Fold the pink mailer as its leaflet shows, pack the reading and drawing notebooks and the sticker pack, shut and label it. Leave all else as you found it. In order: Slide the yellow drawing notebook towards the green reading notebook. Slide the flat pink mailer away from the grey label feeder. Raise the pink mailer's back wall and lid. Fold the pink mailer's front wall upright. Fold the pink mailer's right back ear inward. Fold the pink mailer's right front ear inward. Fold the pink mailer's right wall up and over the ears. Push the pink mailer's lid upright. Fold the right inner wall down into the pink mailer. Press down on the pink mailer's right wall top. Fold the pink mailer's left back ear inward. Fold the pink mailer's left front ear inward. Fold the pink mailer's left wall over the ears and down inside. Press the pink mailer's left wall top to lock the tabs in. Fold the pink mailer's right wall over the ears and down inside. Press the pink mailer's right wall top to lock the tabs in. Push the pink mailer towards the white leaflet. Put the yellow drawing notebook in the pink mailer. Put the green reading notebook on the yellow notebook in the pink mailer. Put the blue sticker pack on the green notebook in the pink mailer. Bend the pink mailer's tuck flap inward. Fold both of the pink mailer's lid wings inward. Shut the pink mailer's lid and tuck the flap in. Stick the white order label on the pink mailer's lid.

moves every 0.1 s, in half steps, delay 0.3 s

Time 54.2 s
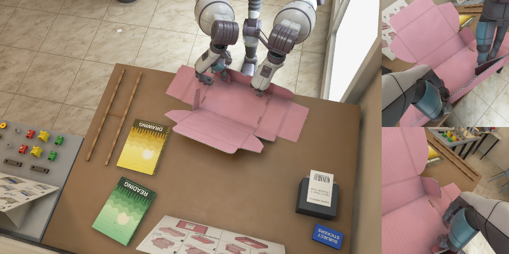C563 R496805455531595494405531498040t522528654i529588655m506588655e482783565 L541807444510597524549474583000t523460652i531441652m506441651e599786545

R468486540474516516500t500497500e469530558
R467500547475518514500i500501500e486532570
R469506550475518514500e485532576
R468508548472520514500e480528576
R468510548472520514500e478524574
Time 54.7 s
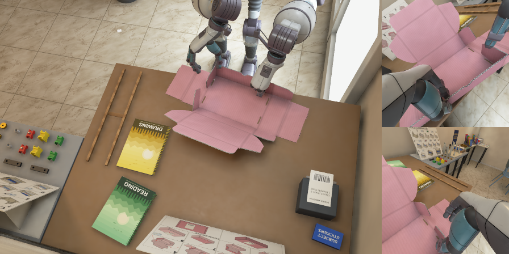C563 R488788459516593467402517500061t521517653i530598655m506598655e473788573 L541807444510597524549474583000t523460652i531441652m506441651e599786545

R467510549474520516500e478520571
R468510548475522514500e480516570
R468512548475520514500e481514566
R467510547474520516500e480512564 L500520506
R470512547474520516500e482510563 L500510506504504499500
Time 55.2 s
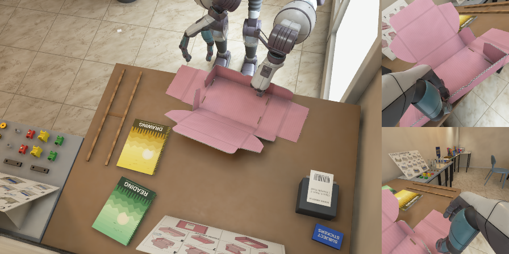C563 R478789472497582443401506514061t521517654i530598655m506599655e468795593 L541807444510597524549474583000t523460652i531441652m506441651e599786545

R468508545472520514500e483506559 L497496503506506497500
R468510545474520513500e485504557 L495482494515506492500
R467518547475520514500e485502555 L491466484525502488500
R467538544475520514500e486500553 L488460478529500487500
R471564537478518512500e491500549 L488464478530502486500
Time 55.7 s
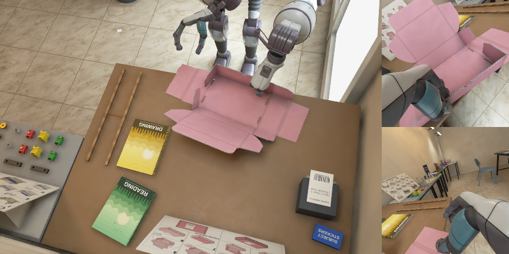C563 R469790484475564428405500532061t521517654i530598655m506599655e463798610 L541806444511596525551473582000t523459652i531440652m506441651e598786544

R482584519488510508500e497500535 L490464477530502486500
R489590499496504504500e501500516 L491466478526500487500
R486564472e501500486 L494482487517500492500
R477530451e497498462
R470512438t493500500e494496449 Lm500505498
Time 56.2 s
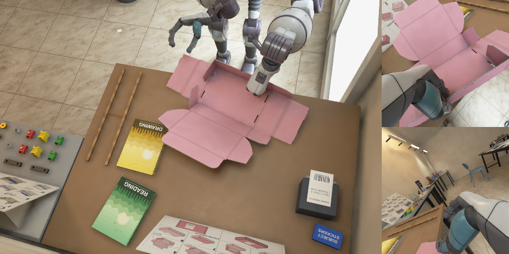C563 R461801493458546422411498546061t521517654i530598655m506599655e460798623 L539795440522586547547449572000t523459652i531440652m506440651e590775524

R472510439t492500500e495496450 L503506500503500500500
R481508461t491500499 L505520509493500504500
Rt491499499 L511534517481500509500
Rt491499499 L513542526474500513500
L510540526472500514500
